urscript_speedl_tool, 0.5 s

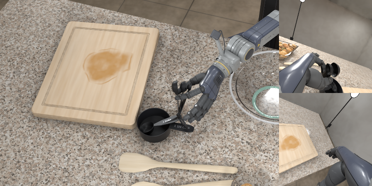R -179 918 1337, 0 100 0, -93 0 -36, 96, tips 15 -12 123, 21 106 124, 4 106 125, -13 107 122, -28 104 102. L 2 1124 826, -90 42 -12, -1 26 97, 53, tips 20 -30 126, 22 -57 126, 4 -139 114, -15 -134 108, -35 -118 91. Camera 1264, -9 80 60, 99 11 0

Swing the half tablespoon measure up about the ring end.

speedl(in_tool([0.000, 0.000, 0.000, 0.00, 0.00, 0.00]), a=5) # right
rq_move(0) # right
set_thumb([0.000, 0.000, 0.000]) # right
set_index([0.000, 0.000, 0.000]) # right
set_middle([0.000, 0.000, 0.000]) # right
set_ring([0.000, 0.000, 0.000]) # right
set_little([0.000, 0.000, 0.000]) # right
speedl(in_tool([0.000, 0.001, 0.001, 0.00, 0.00, 0.00]), a=5) # left
rq_move(82) # left
set_thumb([0.002, 0.028, 0.000]) # left
set_index([0.000, -0.019, 0.002]) # left
set_middle([0.000, 0.000, 0.000]) # left
set_ring([0.000, 0.000, 0.000]) # left
set_little([0.000, 0.000, 0.000]) # left
